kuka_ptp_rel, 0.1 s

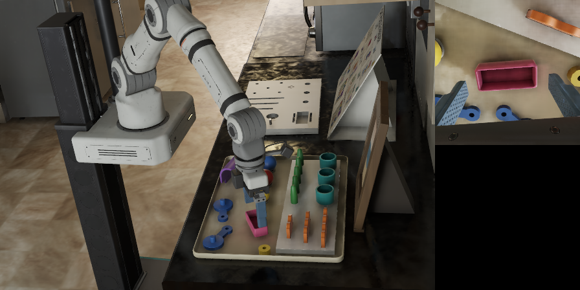R joints 44 45 82 0 53 -73, 514 -432 56, 0 0 -100, 49 -87 -1, 96. Torso joints 563. Base. Camera 871 -1665 939, -29 83 -48, 96 27 -11

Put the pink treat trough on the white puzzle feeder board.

PTP_REL {A1 0.02, A2 0.33, A3 0.12, A4 0.01, A5 -0.42, A6 0.23}
